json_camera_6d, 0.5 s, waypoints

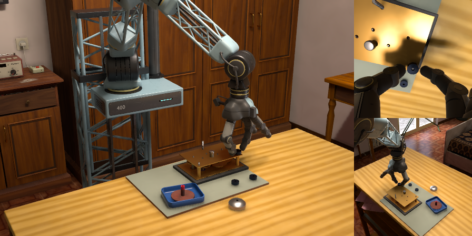R 202 94 1475, 3 93 36, 73 -26 63, 28, tips 0 -27 176, 30 124 157, 0 24 178, -30 125 157. Camera 699, -1 -94 -35
{"arm": {"position": [0.202, 0.094, 1.475], "rotation": [-0.681, -0.248, 0.689, 0.732, -0.263, 0.629], "gripper": 0.028, "thumb": [0.000, -0.027, 0.176], "index": [0.030, 0.124, 0.157], "middle": [0.000, 0.024, 0.178], "ring": [-0.030, 0.125, 0.157]}}

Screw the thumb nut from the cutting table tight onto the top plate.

{"arm": {"position": [0.202, 0.096, 1.476], "rotation": [-0.901, -0.134, 0.413, 0.433, -0.333, 0.837], "gripper": 0.028, "thumb": [0.000, -0.026, 0.176], "index": [0.030, 0.125, 0.157], "middle": [0.000, 0.025, 0.178], "ring": [-0.030, 0.124, 0.157]}}
